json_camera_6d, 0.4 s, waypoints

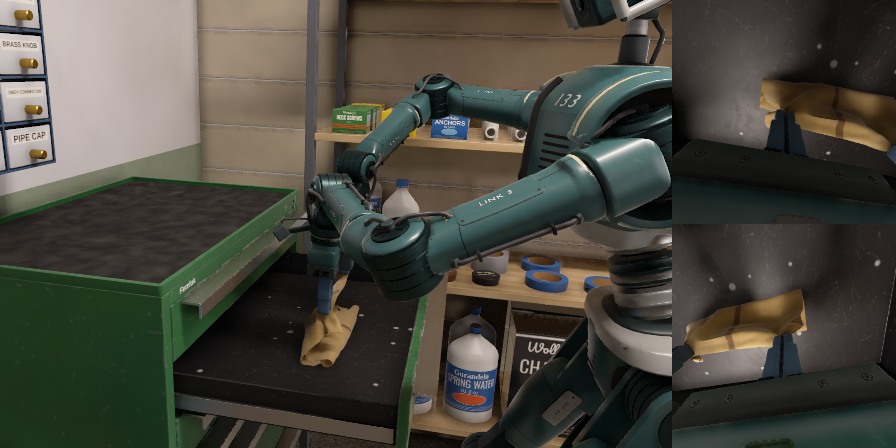R 18 87 1165, -10 96 28, 18 -26 95, 2. L -21 146 1018, -7 96 27, 20 -25 95, 2. Base. Camera 1265, 3 -96 -26
{"right": {"position": [0.018, 0.087, 1.165], "rotation": [-0.979, -0.145, 0.141, 0.175, -0.257, 0.951], "gripper": 0.002}, "left": {"position": [-0.021, 0.146, 1.018], "rotation": [-0.978, -0.118, 0.174, 0.199, -0.251, 0.947], "gripper": 0.002}, "base": [0.000, 0.000, 0.000]}

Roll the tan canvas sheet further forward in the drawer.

{"right": {"position": [0.075, 0.106, 1.158], "rotation": [-0.984, -0.016, 0.176, 0.174, -0.261, 0.950], "gripper": 0.005}, "left": {"position": [0.025, 0.157, 1.012], "rotation": [-0.980, -0.021, 0.199, 0.198, -0.251, 0.948], "gripper": 0.005}, "base": [0.000, 0.000, 0.000]}
